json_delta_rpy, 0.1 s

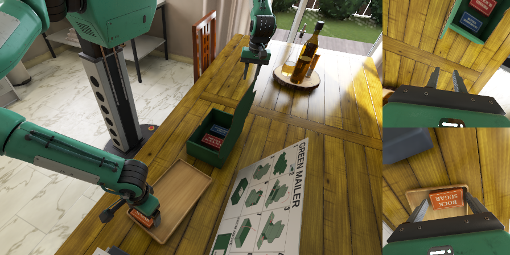R 552 -441 30, 0 1 -100, -100 -3 0, 96. L 593 213 212, 0 -1 -100, -93 -36 0, 34. Base. Camera 823 -590 688, -39 59 -70, 83 56 1

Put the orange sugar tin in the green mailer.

{"right": {"grip": 0.85}}
